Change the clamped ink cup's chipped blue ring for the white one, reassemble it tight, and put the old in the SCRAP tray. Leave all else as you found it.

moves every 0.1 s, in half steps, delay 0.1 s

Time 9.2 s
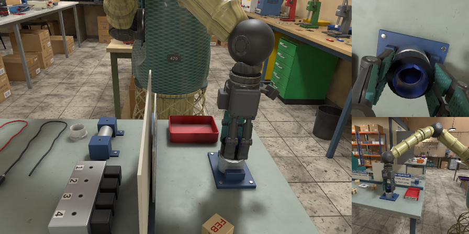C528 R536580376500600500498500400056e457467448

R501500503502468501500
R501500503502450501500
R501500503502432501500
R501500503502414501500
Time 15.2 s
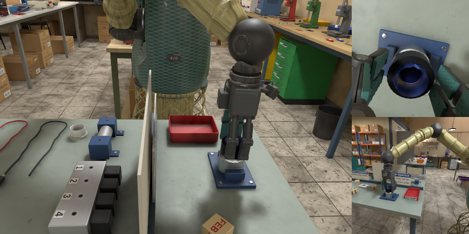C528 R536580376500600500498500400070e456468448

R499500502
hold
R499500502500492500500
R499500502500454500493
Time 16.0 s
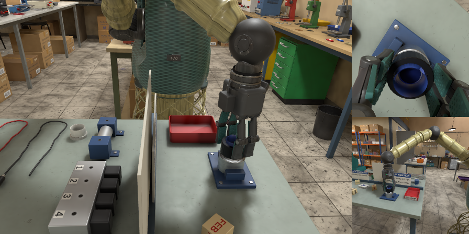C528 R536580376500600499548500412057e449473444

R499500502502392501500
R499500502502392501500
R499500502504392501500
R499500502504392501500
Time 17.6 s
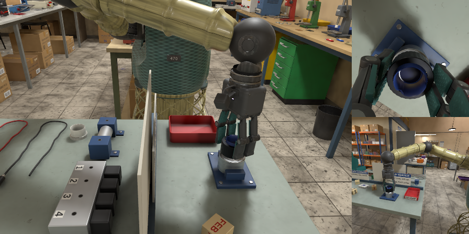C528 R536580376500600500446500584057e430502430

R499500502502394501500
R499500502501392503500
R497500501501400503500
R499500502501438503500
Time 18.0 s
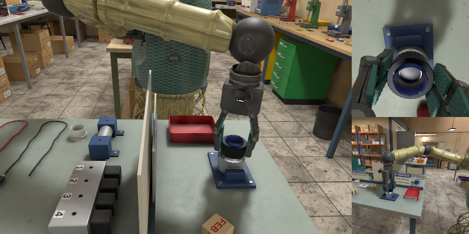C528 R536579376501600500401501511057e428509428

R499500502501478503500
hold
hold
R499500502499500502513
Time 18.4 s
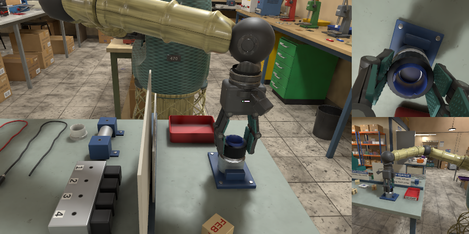C528 R536579376501600500400501493057e428510428

hold
hold
hold
R500498500502508501500
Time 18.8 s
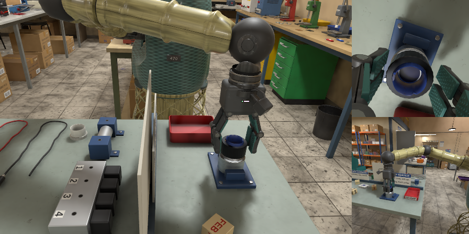C528 R535580376500600500400500493070e428510428

R500498500500546500500
R500500500500584500500
R502500501500602500500
R502500501500606500500
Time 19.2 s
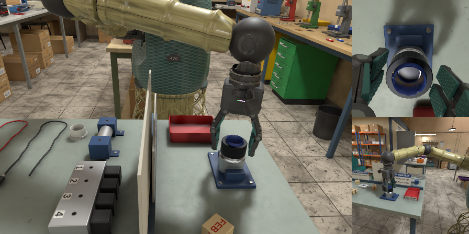C528 R535579376500600500406500534070e428508429

R500498500498608499500
R500498500498608499500
R500500500500606500500
R500500500500606500500
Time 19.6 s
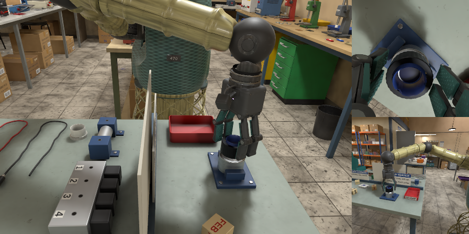C528 R536579376500600500459500591070e430502430

R500500500500606500500
R502498501498606499500e515464512
R500500500498608499500
R499500502500608500500
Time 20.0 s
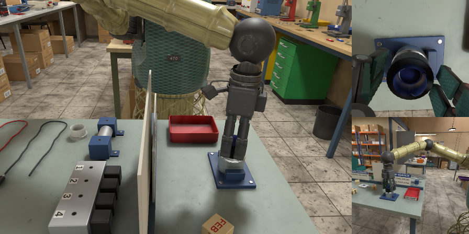C528 R536580376500600500537500593070e433496432

R499500502500606500500
R500498500500606500500
R502498501498606499500
R500500500498606499500e525460518
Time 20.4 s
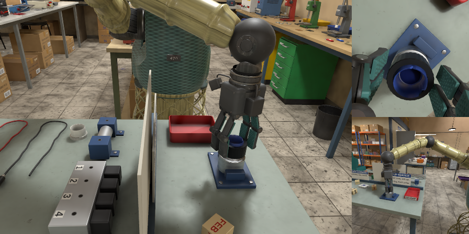C528 R536580376500600500592500538070e436489435

R500500500500606500500
R502498501500606500500
R500500500500608500500
R500498500498608499500
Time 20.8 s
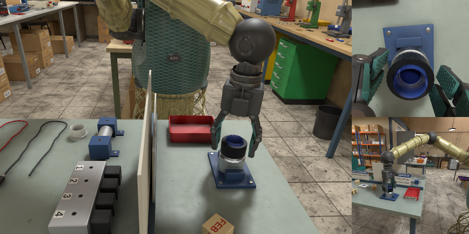C528 R536580376500600500592500460070e442481439

R499498502500606500500
R500498500500606500500e542460526
R500500500499606502500
R500500500499600502500
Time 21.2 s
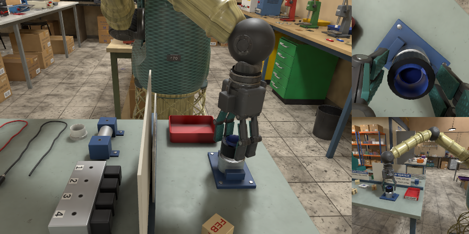C528 R536580376500600500526500403070e452471445

R502498501498562499500
hold
R498500499500502500500
R499500502500500500481
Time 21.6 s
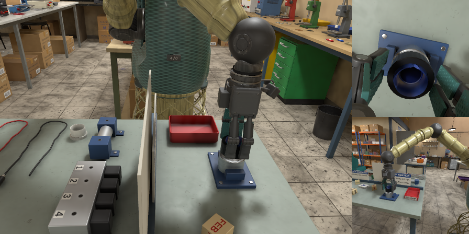C528 R536580376500600500498500400070e455468447

hold
hold
R500500500
R499502502502492501500
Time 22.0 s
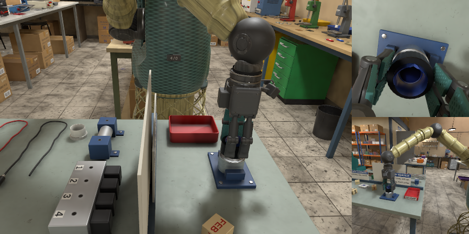C528 R536580376500600499498499400057e455468447

R499502502502456501500
R499502502502416501494
R499500502502396501500
R499500502502390501500
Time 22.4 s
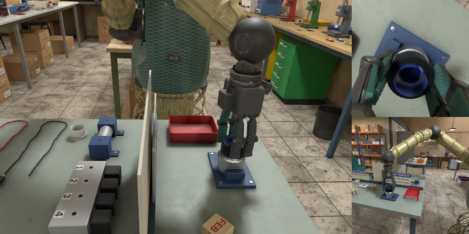C528 R536579376500600499538499408057e451471445

R499500502502390501500
R499500502502392501500e468538478
R499500502504392501500
R501500503504392501500
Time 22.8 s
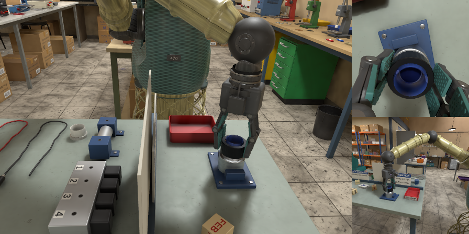C528 R536579376500600499596499474057e441481439

R499500502502392501500
R499500502501394503500
R499500502501394503500
R499500502501392503500
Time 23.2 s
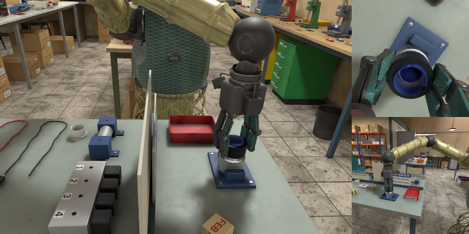C528 R536579376501600500591500541057e437487436

R499500502501392503500
R499500502501392503500
R499500502501392503500
R499500502500394500500
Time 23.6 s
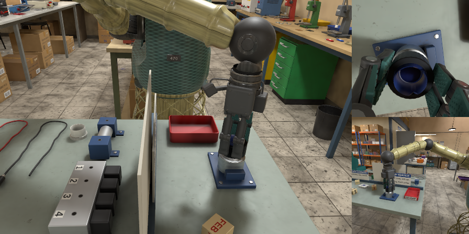C528 R536579376500600500533500594057e433495432

R499500502500394500500
R499500502500392500500
R499500502502392501500
R499500502502394501500
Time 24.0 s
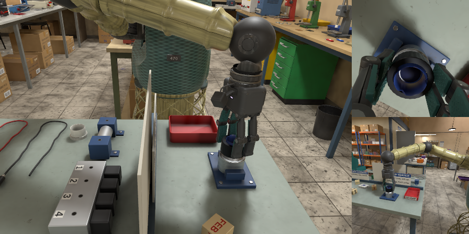C528 R536579376500600500447500585057e430503430

R499500502502394501500
R499500502501392503500
R499500502501392503500
R499500502502400501500
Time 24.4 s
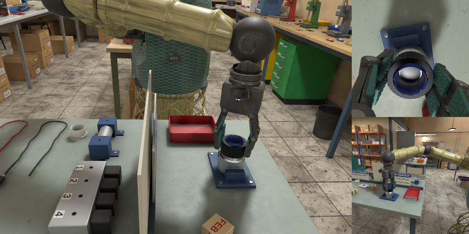C528 R536579376500600500405500530057e428508429

R499500502501438503500
R499500502501478503500
hold
hold
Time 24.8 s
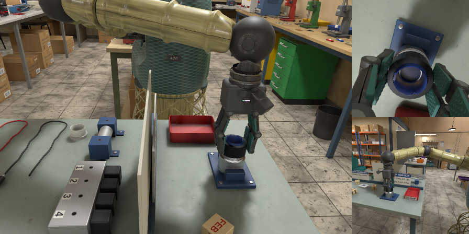C528 R536579376501600500400501493057e427511428

R499500502499500502513
hold
hold
R500498500502502501500
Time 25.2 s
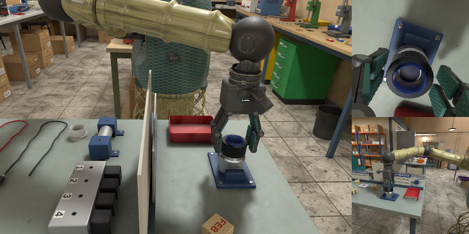C528 R535579376500600500400500492070e427510428

R500498500502508501500
R500500500500544500500
R502500501498584499500
R502498501498604499500
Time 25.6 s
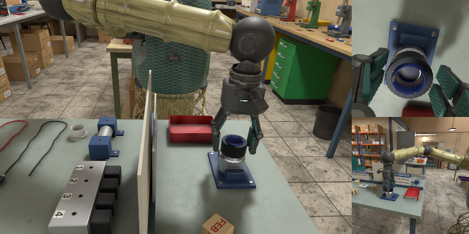C528 R535579376500600500401500515070e428510428

R500498500500606500500
R500502500500608500500
R500500500500608500500e512468509
R501500503500606500500
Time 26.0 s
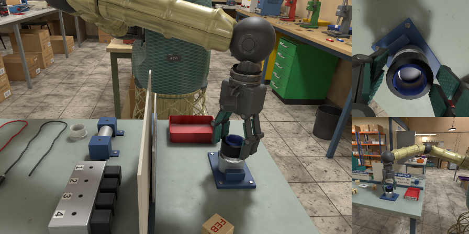C528 R535579376500600500442500582070e429505429

R500498500498606499500
R500500500500606500500
R500498500500606500500
R500498500500608500500
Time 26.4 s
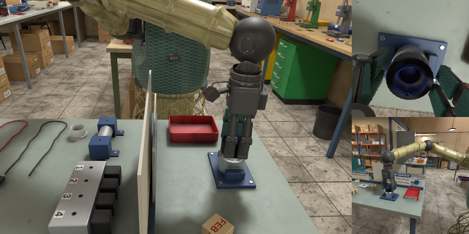C528 R535579376500600500527500596070e433496432

R502498501498608499500
R500500500498606499500
R500500500500606500500
R499500502500606500500e524460517
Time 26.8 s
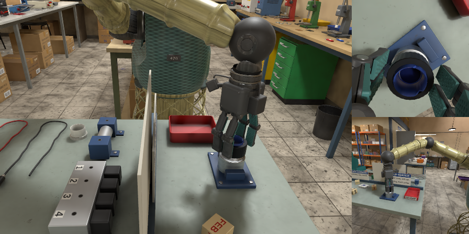C528 R536579376500600500583500556070e435491434

R501500503498606499500
R502498501498606499500
R500498500500606500500
R500500500500606500500
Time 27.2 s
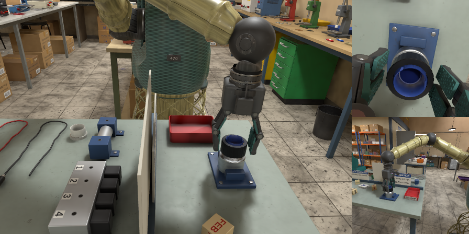C528 R536579376500600500595500470070e441481439

R500498500500608500500
R501498503500608500500
R500498500500606500500
R500500500500606500500e545460527
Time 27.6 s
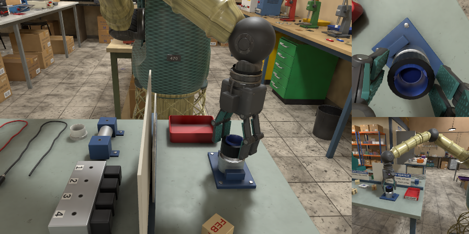C528 R536579376500600500553500415070e446476442

R500500500497600501500
R502498501499562502500
R500500500500522500500
hold
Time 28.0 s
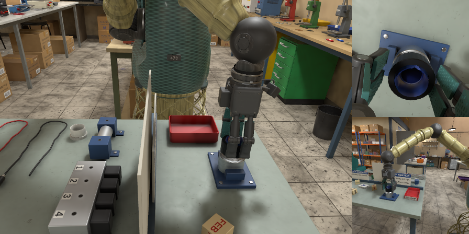C528 R536579377500600500498500400070e455469447

R498500499500498500481
R501498503
hold
R499500502500500500500
